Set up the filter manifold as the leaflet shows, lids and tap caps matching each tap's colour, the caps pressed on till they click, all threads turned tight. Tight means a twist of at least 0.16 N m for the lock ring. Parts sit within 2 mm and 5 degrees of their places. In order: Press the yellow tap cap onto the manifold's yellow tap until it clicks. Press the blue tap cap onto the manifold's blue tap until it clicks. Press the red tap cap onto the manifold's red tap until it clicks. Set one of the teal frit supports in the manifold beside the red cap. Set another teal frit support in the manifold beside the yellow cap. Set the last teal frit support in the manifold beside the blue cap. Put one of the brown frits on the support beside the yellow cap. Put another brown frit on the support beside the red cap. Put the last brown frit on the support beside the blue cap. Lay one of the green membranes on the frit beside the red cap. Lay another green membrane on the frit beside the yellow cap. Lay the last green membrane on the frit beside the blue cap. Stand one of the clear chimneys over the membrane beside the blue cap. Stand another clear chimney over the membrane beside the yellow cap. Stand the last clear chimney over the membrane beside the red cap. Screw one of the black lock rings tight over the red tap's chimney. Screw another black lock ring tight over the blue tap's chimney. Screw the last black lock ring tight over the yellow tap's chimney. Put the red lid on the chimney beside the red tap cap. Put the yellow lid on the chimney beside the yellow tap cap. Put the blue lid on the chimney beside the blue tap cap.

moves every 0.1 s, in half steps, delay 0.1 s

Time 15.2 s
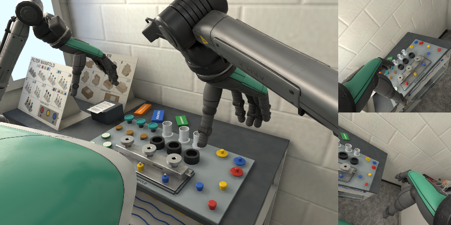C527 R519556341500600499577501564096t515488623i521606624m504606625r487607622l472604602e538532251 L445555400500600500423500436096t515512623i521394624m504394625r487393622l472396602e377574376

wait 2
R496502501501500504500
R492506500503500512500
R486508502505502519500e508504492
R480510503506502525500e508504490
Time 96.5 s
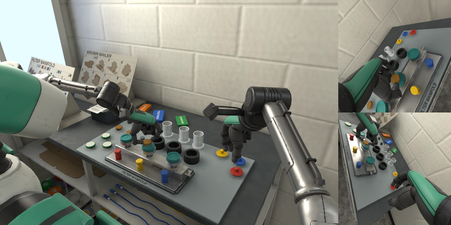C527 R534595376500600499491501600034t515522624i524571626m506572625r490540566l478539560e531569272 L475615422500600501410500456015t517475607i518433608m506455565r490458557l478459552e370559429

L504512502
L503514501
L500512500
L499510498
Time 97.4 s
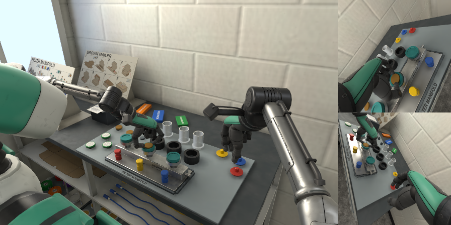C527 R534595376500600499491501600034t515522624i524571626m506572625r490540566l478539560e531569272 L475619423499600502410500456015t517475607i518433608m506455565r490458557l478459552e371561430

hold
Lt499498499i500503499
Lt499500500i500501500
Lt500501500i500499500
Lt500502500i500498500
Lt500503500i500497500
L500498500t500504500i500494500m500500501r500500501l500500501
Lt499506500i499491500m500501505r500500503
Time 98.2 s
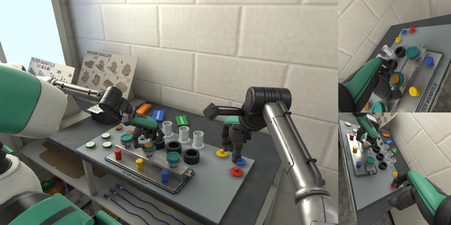C527 R534595376500600499491501600034t515522624i524571626m506572625r490540566l478539560e531569272 L475620423499600502410500456018t517477607i517432608m506455565r490458557l478459552e371561430

Lt499504499i499493499m500501507r500500504l501503503
Li499497499m500501507r500500504l501503504
Lr499500503
Lm500500503
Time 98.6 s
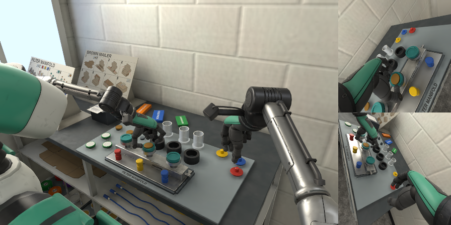C527 R534595376500600499491501600034t515522624i524571626m506572625r490540566l478539560e531569272 L476619423499600502410500456026t516482606i517424607m506456571r490458561l479461555e371561430

Lr500500502l500500502
L498492501
L494480506
L483474525r500501501l500499501e478490495
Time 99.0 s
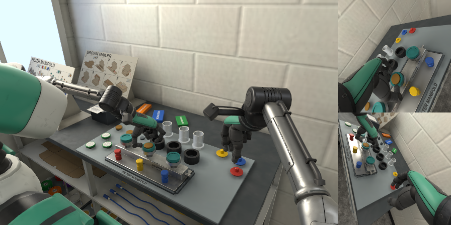C527 R534595376500600499491501600034t515522624i524571626m506572625r490540566l478539560e531569272 L475618423499600502410500457026t516482606i516424607m506456574r490458564l479462558e371561430

L466478552
L452488577l500499501
L441498594r500501501
L436504601
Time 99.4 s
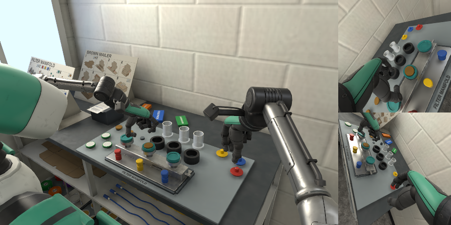C527 R534595376500600499491501600034t515522624i524571626m506572625r490540566l478539560e531569272 L467615435499600502410500456026t516482606i516424607m506456574r490459565l478461559e363561429

L436508601e443524491
L435512600e451522490
L435514600e461520491
L436520601e470520493
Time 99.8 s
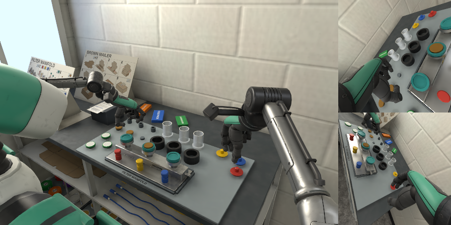C527 R534596376500600499491501600034t515522624i524571626m506572625r490540566l478539560e531569272 L453617457499600501410500457026t516482606i516424607m506456574r490460566l478461559e351567428

L438526600501500497500
L441534594
L444538585
L458538564
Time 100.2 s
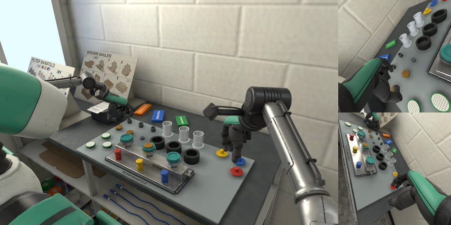C527 R534595376500600499491501600034t515522624i524571626m506572625r490540566l478539560e531569272 L440623478500600501410501457026t516482606i516424607m506456574r490460566l478461559e346572427

L476536537
L491524515
L498510504
hold
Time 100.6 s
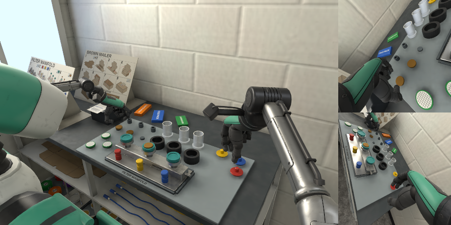C527 R534595376500600499491501600034t515522624i524571626m506572625r490540566l478539560e531569272 L436630485500600501410500457026t516482606i516424607m506456574r490460566l478461559e346576427

hold
hold
L497506499
L496516498498500501500
L496522498
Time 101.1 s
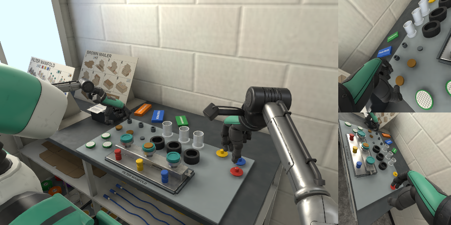C527 R534595376500600499491501600034t515522624i524571626m506572625r490540566l478539560e531569272 L435631485500600501410500457026t516482606i516424607m506456574r490460566l478461559e345576427

L499524498
L499524498e504500502
L500520500
L500510500
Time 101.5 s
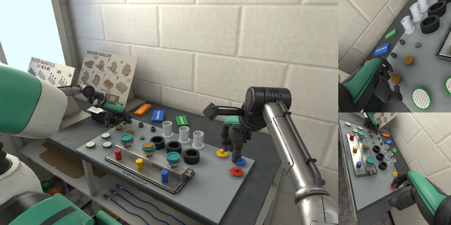C527 R534595376500600499491501600034t515522624i524571626m506572625r490540566l478539560e531569272 L435636485499600500410500457026t516482606i516424607m506456574r490460566l478461559e346577427

hold
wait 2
Lt500496500i500505500
hold
Li501505500
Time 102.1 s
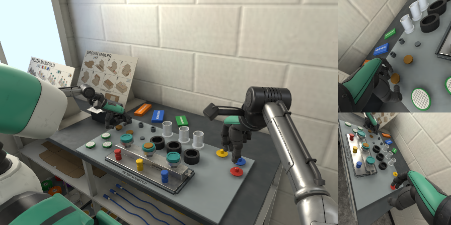C527 R534595376500600499491501600034t515522624i524571626m506572625r490540566l478539560e531569272 L435637485499600501410500457024t516480606i516426607m506456574r490460566l478461559e346577427

Lt501498500i501505500
Lt501498500i501505500
Li500505500
Lt500497500i500505500
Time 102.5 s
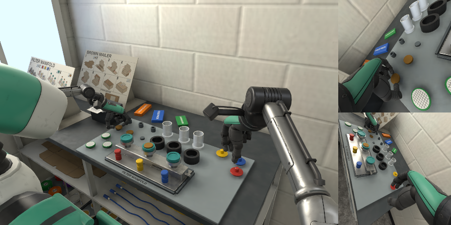C527 R534595376500600499491501600034t515522624i524571626m506572625r490540566l478539560e531569272 L435637485500600501410500457017t517477606i518433607m506456574r490460566l478461559e346577427

Lt500496500i500505500
Lt499500500i500501500
Lt500498499i500503498m500500498r500500499l501500499
Lt501497498m500500497r500500497l501500497
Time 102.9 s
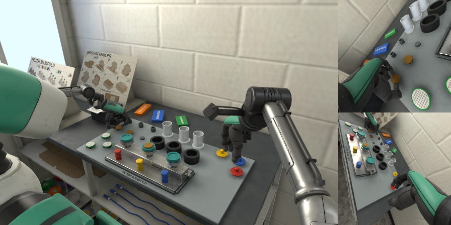C527 R534595376500600499491501600034t515522624i524571626m506572625r490540566l478539560e531569272 L435637485500600501410500457015t517476607i517434608m506456574r490460566l478461559e346577427

Lt501495499i501505498m500500497
L500494500m500500497r500500497
L499480498m500500497r500500497l500500498
L504462491m500500497l500500498
